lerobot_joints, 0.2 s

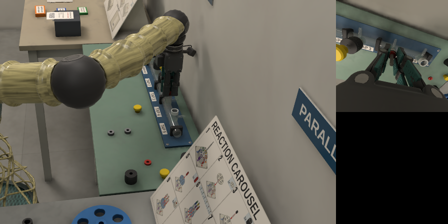R joints 111 29 75 96 -73 -83 56, 758 -34 98, 0 0 -100, 14 -99 0, 18. Torso joints 471. Camera 616 -1268 881, 9 81 -58, 100 -7 7
{"j1.pos": 110.6, "j2.pos": 29.3, "j3.pos": 74.6, "j4.pos": 96.3, "j5.pos": -72.6, "j6.pos": -83.5, "j7.pos": 55.5, "grip.pos": 16, "t1.pos": 470.6}

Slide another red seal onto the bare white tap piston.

{"j1.pos": 110.5, "j2.pos": 29.4, "j3.pos": 74.5, "j4.pos": 96.3, "j5.pos": -72.6, "j6.pos": -83.5, "j7.pos": 55.5, "grip.pos": 32, "t1.pos": 470.6}
